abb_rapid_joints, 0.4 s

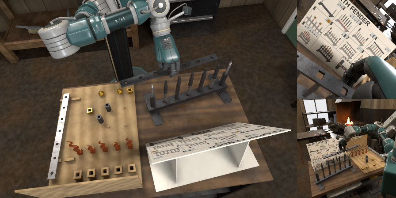R joints 124 52 -101 119 78 -95 90, 499 -175 244, 0 0 -100, 89 -46 0, 22, tips 15 29 124, 23 66 125, 6 66 125, -10 43 56, -22 41 51. Torso joints 566. Base. Camera 799 -569 823, -39 36 -85, 72 70 -4
MoveAbsJ [123.7,52.1,-100.7,118.9,78.4,-95.2,89.9], vmax, fine, tool0;
g_MoveTo 22.4;
Set_thumb [15.2,28.8,124.3];
Set_index [23.4,66.1,124.9];
Set_middle [6.4,66.1,125.3];
Set_ring [-10.2,42.5,55.7];
Set_little [-22.0,41.5,50.5];
Set_torso [565.6];
Set_base [0.0,0.0,0.0];

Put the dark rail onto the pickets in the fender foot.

MoveAbsJ [118.2,37.5,-100.5,108.2,75.8,-93.3,95.0], vmax, fine, tool0;
g_MoveTo 7.4;
Set_thumb [18.1,54.1,114.7];
Set_index [21.9,54.3,121.1];
Set_middle [6.1,53.2,120.1];
Set_ring [-10.6,42.0,56.0];
Set_little [-21.6,41.4,50.5];
